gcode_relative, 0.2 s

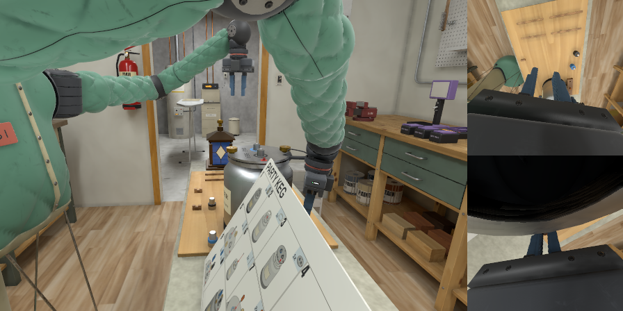R 781 144 852, -13 3 -99, 26 97 0, 10. L 592 525 1144, -1 0 -100, 97 -26 0, 30. Base. Camera 598 -498 1189, -2 96 -27, 100 2 1

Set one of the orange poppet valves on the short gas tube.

T1 G91 G1 X0.2 Y0.5 Z50.5 A0.0 B0.0 C0.0 S0.0
T2 G91 G1 X-0.3 Y0.0 Z0.2
